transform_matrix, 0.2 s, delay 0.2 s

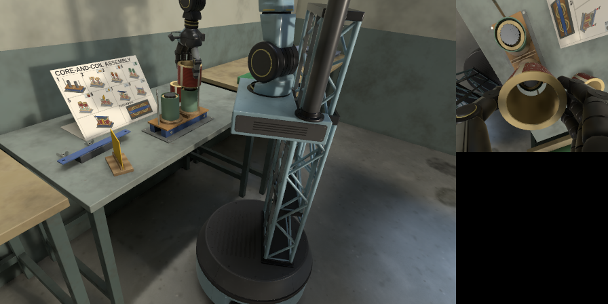R 414 -249 1045, 4 -4 -100, 59 -80 6, 105, tips 0 -65 176, 30 56 178, 0 64 178, -30 56 179. Base. Camera 137 994 1394, 4 -85 -53, -99 -10 8
matrix: 0.804 0.593 0.041 0.414 0.594 -0.803 -0.044 -0.249 0.007 0.059 -0.998 1.045; gripper: 0.105; thumb: 0.000 -0.065 0.176; index: 0.030 0.056 0.178; middle: 0.000 0.064 0.178; ring: -0.030 0.056 0.179
base: 0.000 0.000 0.000

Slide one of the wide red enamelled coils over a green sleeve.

matrix: 0.804 0.594 0.032 0.413 0.594 -0.804 -0.025 -0.249 0.011 0.039 -0.999 1.033; gripper: 0.090; thumb: 0.000 -0.040 0.175; index: 0.030 0.044 0.178; middle: 0.000 0.046 0.178; ring: -0.030 0.044 0.178
